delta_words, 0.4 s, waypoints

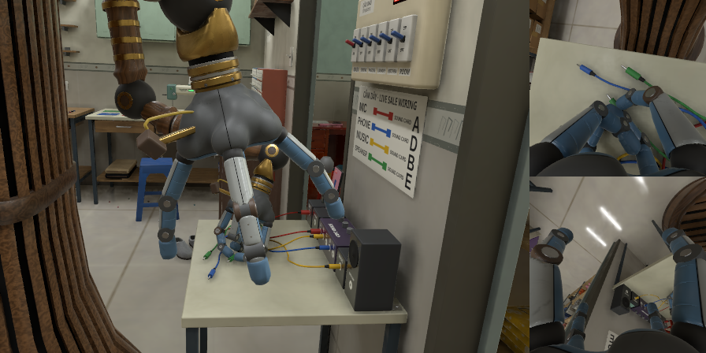R -8 200 488, 25 97 3, -10 0 100, 195, tips 0 -110 179, 109 0 179, 0 109 179, -109 0 179. L -61 464 923, -33 86 -38, -86 -11 49, 5, tips 0 10 164, -26 0 110, 1 -15 163, 15 0 140. Base. Camera 1248, 1 26 96, 100 -4 0

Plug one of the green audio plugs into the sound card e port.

R right 0t500500500i500500500m500500500r500500500 L right 0 close 5t500478488i501500503m499511491r507500488 B500500500
